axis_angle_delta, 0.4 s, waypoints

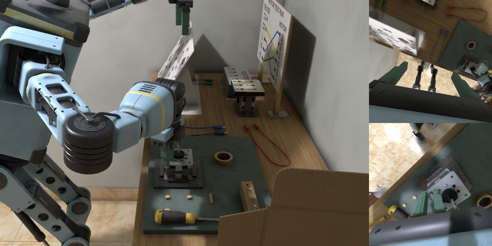R 381 -317 96, 0 1 -100, 60 80 1, 16. L 482 46 375, 0 0 -100, 0 -100 0, 110. Base. Camera 232 -1248 734, 18 86 -48, 98 -19 3

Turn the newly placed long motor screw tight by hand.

right position: 0.0 0.0 0.0; rotation: 0.00 -0.01 1.00 51.9
left position: 0.0 0.0 0.1; rotation: 0.53 0.84 -0.12 0.1
